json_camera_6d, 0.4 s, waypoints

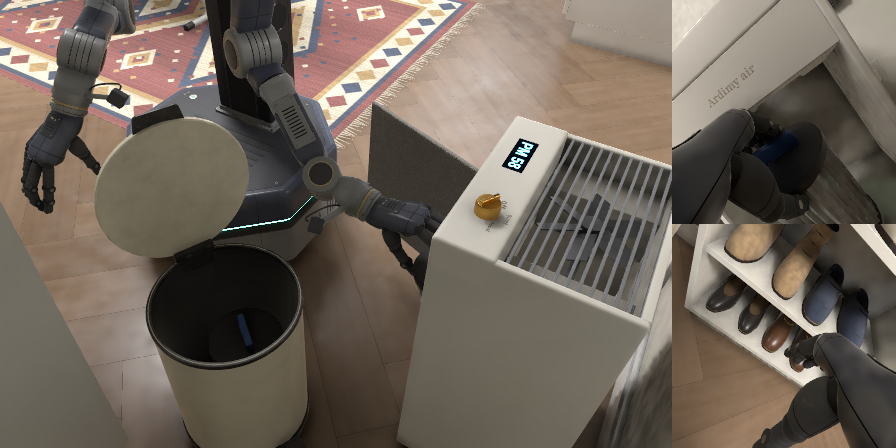R -474 -66 1038, -1 71 70, -52 59 -61, 96, tips 15 -12 123, 21 106 124, 4 106 125, -13 107 122, -28 104 102. L 160 69 972, 55 79 27, -66 22 72, 71, tips 16 -8 125, 21 -98 127, 3 -91 126, -12 -93 121, -28 -92 108. Camera 1076, 1 -71 -70
{"right": {"position": [-0.474, -0.066, 1.038], "rotation": [0.851, 0.373, -0.369, -0.525, 0.595, -0.609], "gripper": 0.096, "thumb": [0.015, -0.012, 0.123], "index": [0.021, 0.106, 0.124], "middle": [0.004, 0.106, 0.125], "ring": [-0.013, 0.107, 0.122], "little": [-0.028, 0.104, 0.102]}, "left": {"position": [0.160, 0.069, 0.972], "rotation": [-0.510, 0.573, -0.642, -0.662, 0.216, 0.718], "gripper": 0.071, "thumb": [0.016, -0.008, 0.125], "index": [0.021, -0.098, 0.127], "middle": [0.003, -0.091, 0.126], "ring": [-0.012, -0.093, 0.121], "little": [-0.028, -0.092, 0.108]}}

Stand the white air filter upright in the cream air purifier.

{"right": {"position": [-0.474, -0.066, 1.038], "rotation": [0.851, 0.372, -0.370, -0.525, 0.594, -0.610], "gripper": 0.096, "thumb": [0.015, -0.012, 0.123], "index": [0.021, 0.106, 0.124], "middle": [0.004, 0.106, 0.125], "ring": [-0.013, 0.107, 0.122], "little": [-0.028, 0.104, 0.102]}, "left": {"position": [0.192, 0.089, 0.963], "rotation": [-0.502, 0.578, -0.644, -0.657, 0.230, 0.718], "gripper": 0.056, "thumb": [0.015, -0.041, 0.120], "index": [0.021, -0.088, 0.129], "middle": [0.004, -0.078, 0.124], "ring": [-0.012, -0.086, 0.122], "little": [-0.028, -0.092, 0.108]}}
